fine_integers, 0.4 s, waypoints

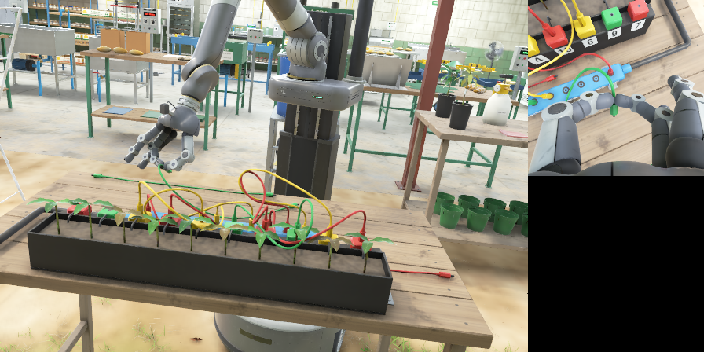R 679 -162 152, 53 -7 -85, -10 -100 2, 0, tips 0 -16 158, 30 94 176, 0 7 160, -30 94 176. Base. Camera 1640 534 572, -87 -36 -34, -41 91 9
67903,-16218,15158,29749,-1403,8582,9,0,-1596,15813,3034,9450,17635,0,744,16038,-3034,9422,17642,0,0,0

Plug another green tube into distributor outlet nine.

70617,-14725,15189,27813,-1879,12819,0,0,-680,15311,3034,9433,17674,0,-658,15136,-3034,9383,17659,38,0,1
